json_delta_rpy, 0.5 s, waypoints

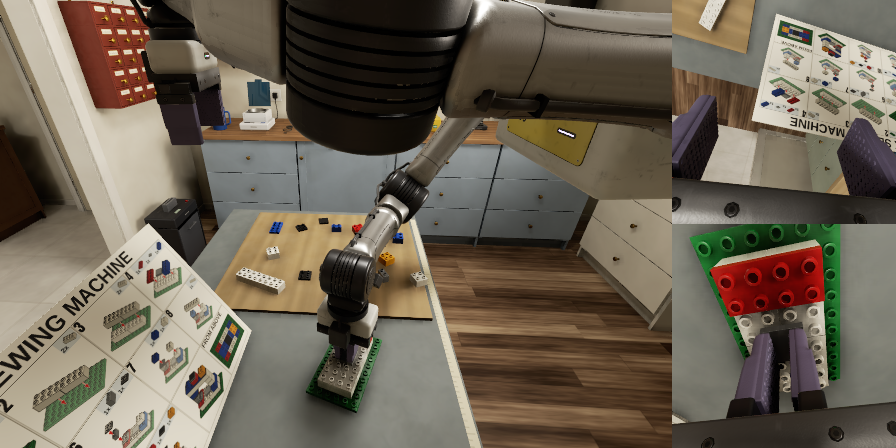R 406 114 50, 0 0 -100, -91 41 0, 12. L 614 49 442, 0 0 -100, 0 100 0, 94. Base. Camera 437 516 549, -3 -86 -50, -100 3 0

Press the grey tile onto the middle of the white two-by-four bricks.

{"right": {"position": {"x": -0.1, "y": 0.3, "z": -12.5}}}
